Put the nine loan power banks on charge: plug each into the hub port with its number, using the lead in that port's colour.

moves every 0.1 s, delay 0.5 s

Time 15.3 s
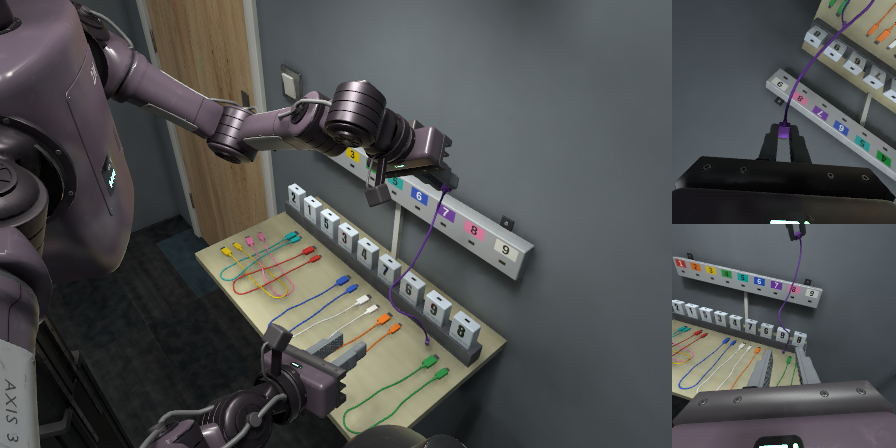C539 R506647359565520573575466443032e464577260 L544603404569567527431549554015e453608449

R501518503473508469500e479524505 L490458491496500486500
R504519501468508473500e481512498 L491460490496500487500
R506519499466507476500e484504495 L492462490496500488500
R507519499464506478500e493500496 L492470490497500490500
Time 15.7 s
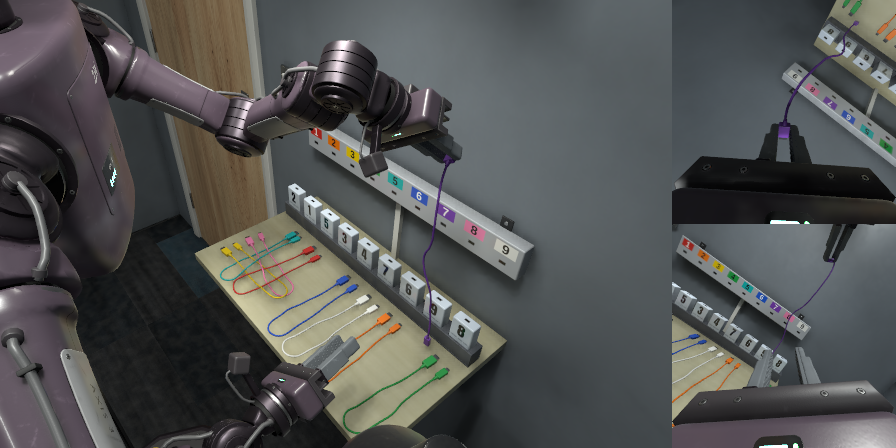C539 R505651363569487571541426447032e465601272 L542586399575561526436557552015e458602448

R506519499464505479500e503498499 L493479492498500493500
R506518500464503479500e508497502 L495490494
R506518500463502478500 L496496496499500499500
R505518500463501479500 L497499498
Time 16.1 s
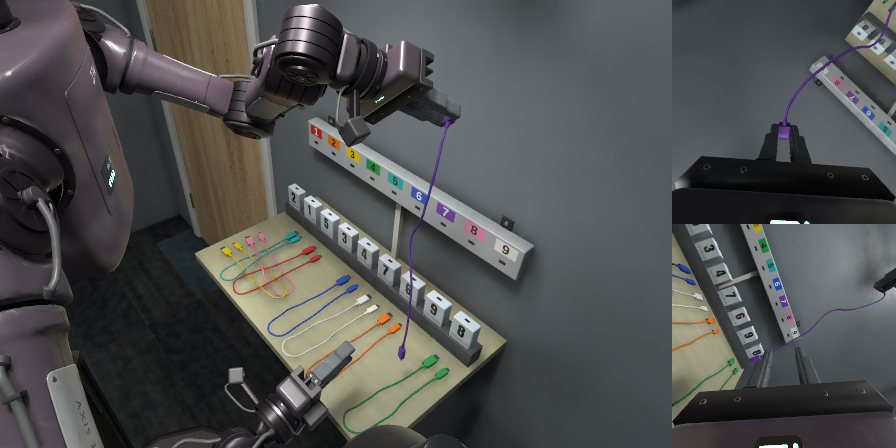C539 R507660363571489569499401485032e456608272 L538569394586547523449571548015e462594450

R505518499463500479500 L497499499
R506518499463498479500
R506518499463497480500
R505516499467496482500e511497505
